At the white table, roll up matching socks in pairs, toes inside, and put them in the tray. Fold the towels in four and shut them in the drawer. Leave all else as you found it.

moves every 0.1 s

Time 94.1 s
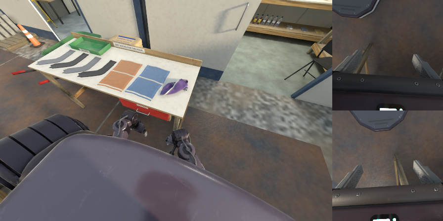C558 R515684293500600500409500542110e552625210 L450689321500600500409500542110e448620233 E525558

R500499499 L500499499
hold
Le498501504
hold
Le496503508
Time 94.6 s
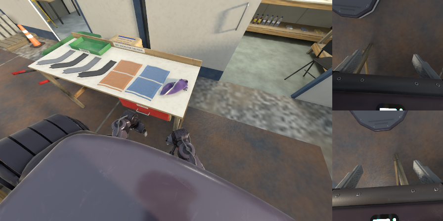C558 R515684293500600500409500542110e552625211 L449689322500600500409500542110e448621234 E525558

hold
Le495503509
Le494503511
R501500499 Le494503511
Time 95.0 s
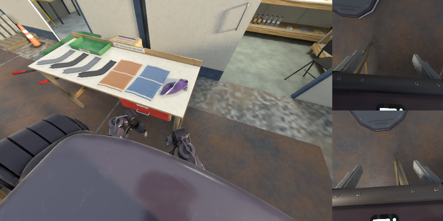C558 R515684293500600500409500542110e552625211 L450689322500600500409500542110e445622238 E525558

Le494503511
Le492503511
Le490502512
Le488502512
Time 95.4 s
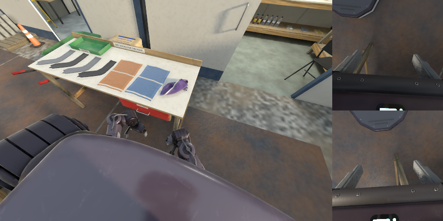C558 R515684293500600500409500542110e552625211 L450689321500600500409500542110e441623242 E525558

Le485501512
Le481500512
Le476498513
Le473495512
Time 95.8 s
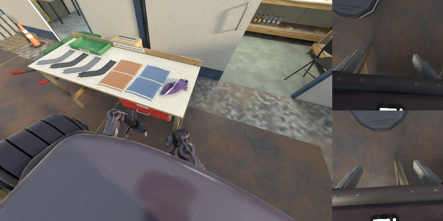C558 R515684293500600500409500542110e552625210 L450688321500600500409500542110e432622247 E525558

Le469492513
Le466490515
Le465488516
Le467486518
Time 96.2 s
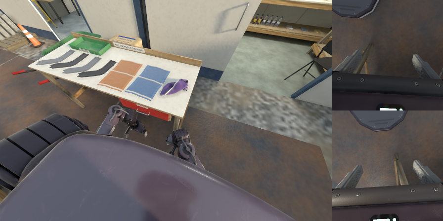C558 R515684293500600500409500542110e552625210 L450689321500600500409500542110e418618254 E525558

L501499500e468484519
Le470482521
L501499499e471480522
Le474479523
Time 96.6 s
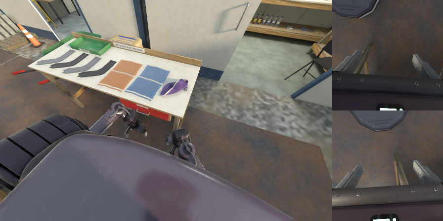C558 R515684293500600500409500542110e552625210 L450689321500600500409500542110e404610262 E525558

Le477478524
Le480478525
Le484479523
hold
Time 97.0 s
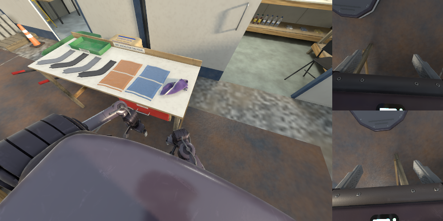C558 R515684293500600500409500542110e552625210 L450689321500600500409500542110e396600273 E525558

hold
hold
hold
hold
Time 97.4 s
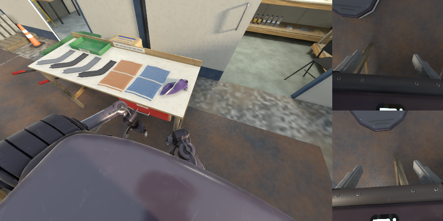C558 R515684293500600500409500542110e552625210 L450689321500600500409500542110e395600273 E525558

R504497497500500500460 L501497499500500500460e497496505
R509495495500500500460e499501494 L501494499500500500460e496494508
R518491493500500500460 L503489500500500500460e497495508
R527486489 L504485500500500500460e497493510
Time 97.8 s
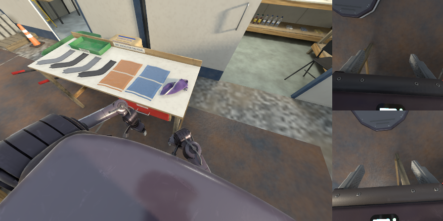C558 R519682291500600500409500542095e553625207 L450686321500600500409500542090e394597276 E525558

R532483487500500500460 L505481501500500500460e496489515
R535481485500500500470 L504478501e495487517
R537480485 L505477501e496486518
R538481485 L505478501e497486518
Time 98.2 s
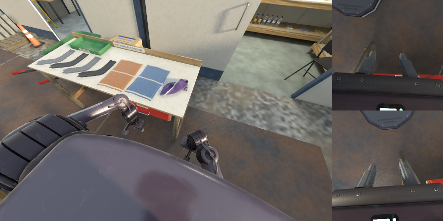C558 R534674286500600500409500542050e551624197 L452677322500600500409500542050e392592283 E525558

R538480486 L505478501e498486517
R538480486 L506478501e499486516
R538480485 L506477501e500486516
R538480485 L506477501e500486516
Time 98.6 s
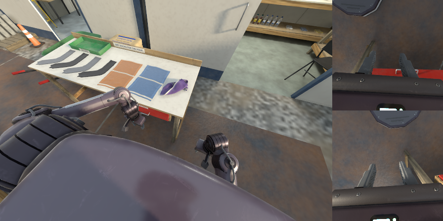C558 R551665279500600500409500542050e544622190 L455668323500600500409500542050e391585290 E525558

R529485488 L506477501e500484516
R513493494 L505479501e500482516
L503487500e500488511
hold
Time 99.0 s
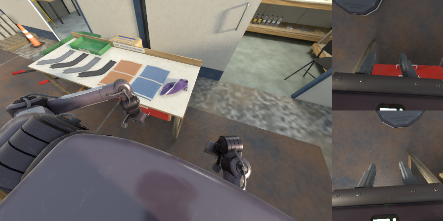C558 R558661277500600500409500542050e540621190 L456659324500600500409500542050e391578296 E525558

L500499499
hold
hold
hold
R501500498 L501499498
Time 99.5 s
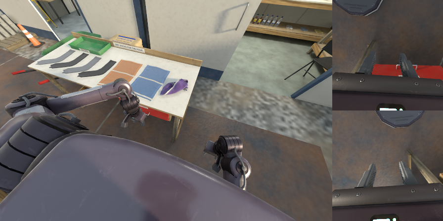C558 R558661277500600500409500542050e540621190 L456659324500600500409501542050e391578296 E525558

hold
R501499498 L501499498
hold
hold
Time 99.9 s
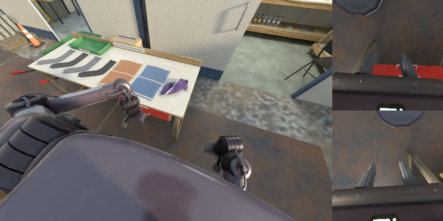C558 R558661276500600500409500542050e540621190 L457659324500600500409501542050e391578296 E525558

hold
hold
B500503500
B501506500
B502509500
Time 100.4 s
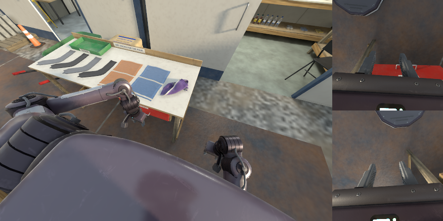C558 R558661277500600500409500542050e540621190 L456659324500600500409500542050e390578296 E525558

B502511500
B503514500
B503517501
B504520501
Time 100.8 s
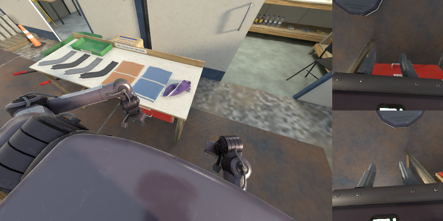C558 R558661276500600500409500542050e540621189 L456659324500600500409500542050e391578296 E525558

B504522500
B504525500
B505527500
B506530501
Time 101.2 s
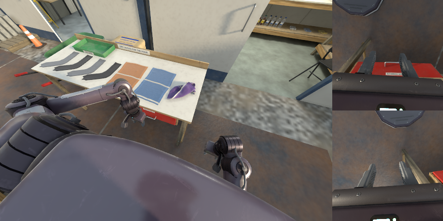C558 R558661276500600500409500542050e541621189 L457659324500600500409500542050e392578295 E525558

B506533501
B506535501
B506537500
B507540500
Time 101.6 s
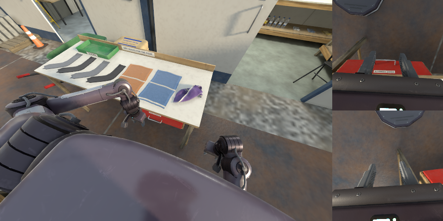C558 R558661276500600500409500542050e542621189 L456659324500600500409500542050e392578295 E525558

B508542501
B508544501
B508546501
B508548501
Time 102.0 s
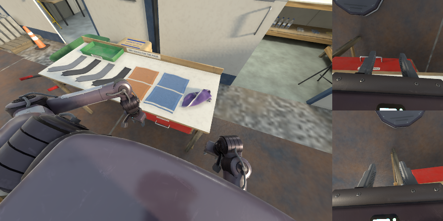C558 R558661276500600500409500542050e542621188 L456659324500600500409500542050e393578295 E525558

B509550501
B509552501
B510553501
B510555501
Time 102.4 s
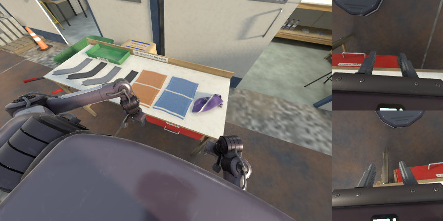C558 R558661276500600500409500542050e542621188 L457659324500600500409501542050e393578294 E525558

B510556500
B510558500
B511559501
B511560502
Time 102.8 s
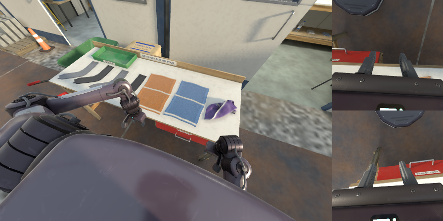C558 R558661276500600500409500542050e543621188 L457659324500600500409501542050e393578294 E525558

B511561501
B511562501
B511563501
B511563501
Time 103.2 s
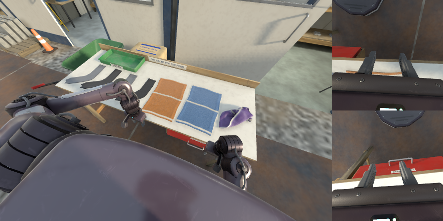C558 R558661276500600500409500542050e543621188 L457659324500600500409501542050e393578294 E525558

B512564501
B512564501
B512564501
B511565501
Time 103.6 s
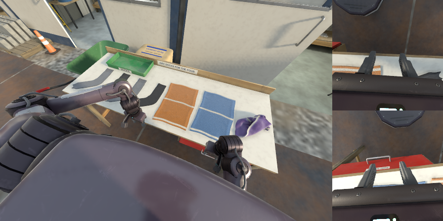C558 R558661276500600500409500542050e543621188 L457659324500600500409501542050e394578294 E525558

B511565501
B512565501
B512564501
B511564501
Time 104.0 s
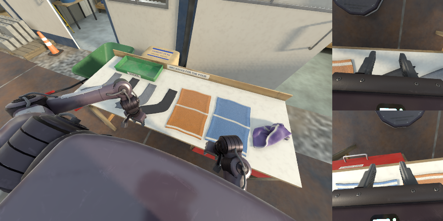C558 R558661276500600500409500542050e543621188 L457659324500600499409501542050e394578294 E525558

R501500499 B511563501
B512563501
B511562501
B511561501
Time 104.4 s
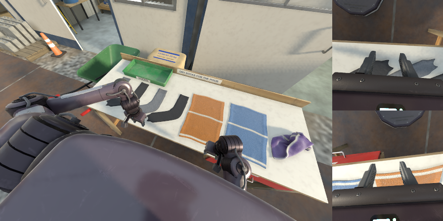C558 R558661276500600500409500542050e543621188 L457659324500600499409501542050e394578294 E525558

B511560501
B511559501
B510558501
B510557501
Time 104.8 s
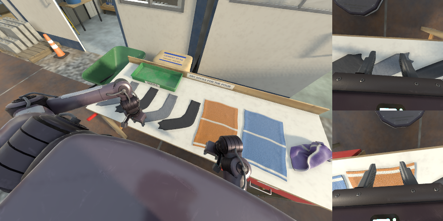C558 R558661276500600500409500542050e543621188 L457659324500600499409501542050e393578294 E525558

B510555501
B509553501
B509552501
B509551501
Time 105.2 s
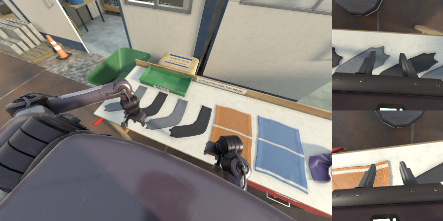C558 R558661276500600500409500542050e542621188 L457659324500600500409500542050e393578294 E525558

B509548501
B508546501
B508544501
B508542500
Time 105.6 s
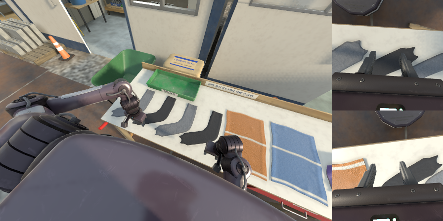C558 R559661276500600500409500542050e542621188 L457659324500600500409501542050e393578295 E525558

B508540500
B507538501
B506536501
B506533501
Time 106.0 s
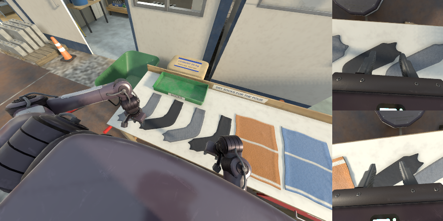C558 R559661276500600500409500542050e542621188 L457659324500600499409501542050e392578295 E525558

B505530500
B505528500
B504525500
B504523501
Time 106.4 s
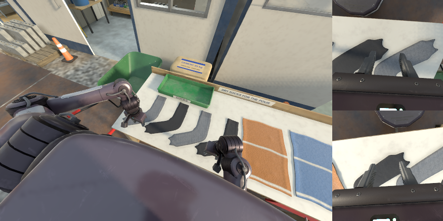C558 R559661276500600500409500542050e541621189 L457659324500600499409501542050e392578295 E525558

B504520501
B503517500
B503514500
B502512500
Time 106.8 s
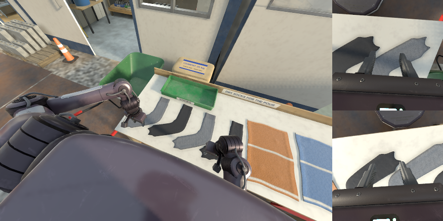C558 R559661276500600500409500542050e541621189 L457659324500600500409501542050e392578296 E525558

B502509500
B501506500
hold
hold
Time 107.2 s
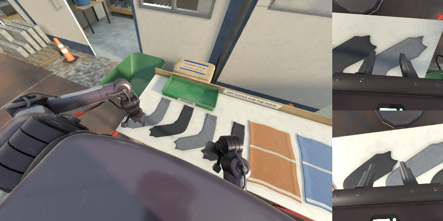C558 R559661276500600500409500542050e540621189 L457659324500600499409501542050e391578296 E525558

hold
hold
hold
hold
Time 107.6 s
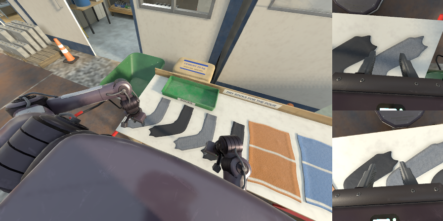C558 R558661276500600500409500542050e540621190 L457659324500600500409501542050e390578296 E525558

E491499
E468496
E439491
E418488
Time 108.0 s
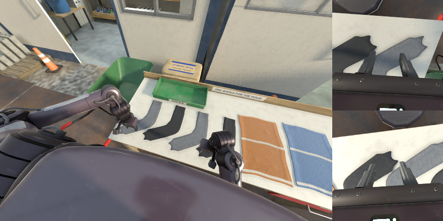C557 R550662285500600500404500527050e546621197 L442660316500600500404501527050e382579278 E516557

E416488
E436491
hold
hold
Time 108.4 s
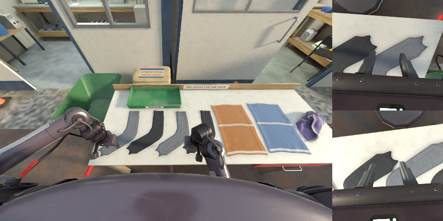C555 R535662296500600500400500501050e553622210 L422660298501600500400501501050e374579245 E500554

hold
hold
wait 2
R501500499500500500495 L502499499500500500495
R501500502 L505500499500502500500e501501504
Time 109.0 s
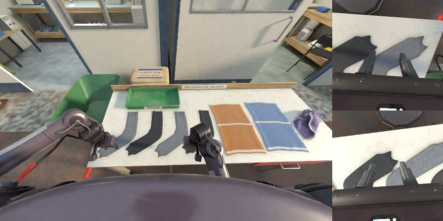C555 R534662297500600500400500501050e554622210 L422660297501600500400501501050e373580244 E500554

R500501505 L510501500500504500500e502501509
R499503511501500500500 L519502501500506500500e504504516
R499504516502500500500 L528503501500509500500e507506523
R498505520502500500500 L535504502500512500500e510506530
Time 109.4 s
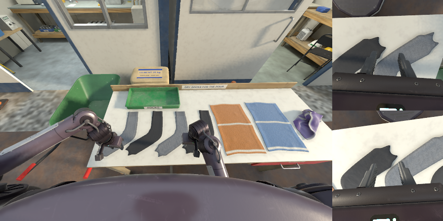C555 R533664303501600501400501501045e554623215 L431662298501600499401501512045e375581251 E500554

R497506523502500501500 L540505502500514500500e514507535
R497507524502500501500 L541506502501515500500e518507537
R497507525502500500500 L542506501500515500500e521507538
R497506525503500500500 L542506501500515500500e525507538
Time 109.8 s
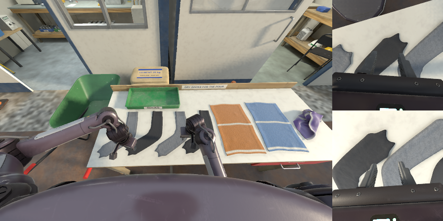C555 R531667314500600504400500501045e553625224 L449665299500600500406501534045e383584267 E500554

R497506525503500500500 L542506501500515500500e528505537
R497507525503500500500 L542506501500515500500e530503537
R497507526 L541506502500515500500e532500536
R498507528502500501500 L539507502500514500500e532496534
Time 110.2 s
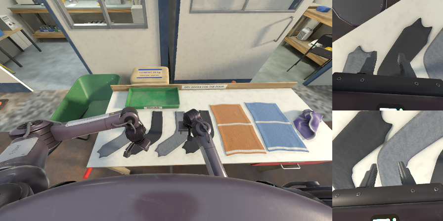C555 R530670326500600507400500500045e553626234 L467668300500600500417500555045e396585283 E500554

R498507531503500501500 L535508502501513500500e532493530
R498508534 L531510501501512500500e529492526
R498509537502500500500 L527511501500512500500e528491523
R498509539502500500500 L524512502500511500500e527491520
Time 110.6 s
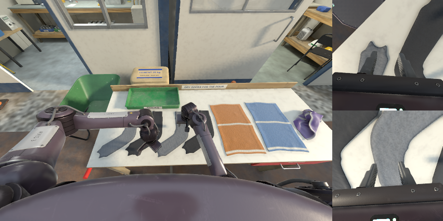C555 R529675342500600510400500501045e552625247 L480673301499600500428499570045e409582294 E500554

R498509539502499500500 L523512502500511499500e526493516
R498509539502499500500 L522512502500511499500
R499509537503500500500 L521511501500510500500
R499507533 L519510500500509500500
